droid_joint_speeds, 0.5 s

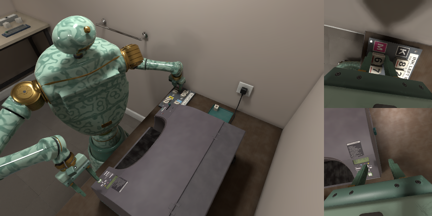R joints 68 58 -61 133 -153 98 19, 460 -195 270, 49 19 -85, 36 -93 0, 60. L joints -43 14 59 111 71 -102 99, 28 590 35, -5 16 -99, 94 35 1, 33. Torso joints 326. Base. Camera 877 -134 1041, -56 38 -74, 58 81 -2

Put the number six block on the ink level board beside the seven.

[0.00, 0.00, 0.00, 0.00, 0.00, 0.00, 0.00, 0.46, 0.01, -0.01, -0.01, -0.01, -0.02, 0.02, -0.01, 1.00, 0.000, 0.000, 0.000, 0.000]
